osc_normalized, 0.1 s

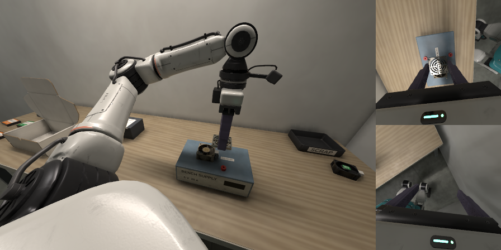R 397 -314 305, 0 0 -100, 0 -100 0, 128. L 400 272 160, 0 0 -100, -78 -63 0, 59. Base. Head 54 30. Camera 122 74 401, 50 70 -50, 81 -58 0

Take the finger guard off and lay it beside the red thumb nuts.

[0.000, 0.000, 0.000, 0.000, 0.000, 0.000, -1.00, 0.070, -0.087, -0.027, 0.000, 0.000, 0.000, 0.17, 0.000, 0.000, 0.000, 0.000, 0.000]
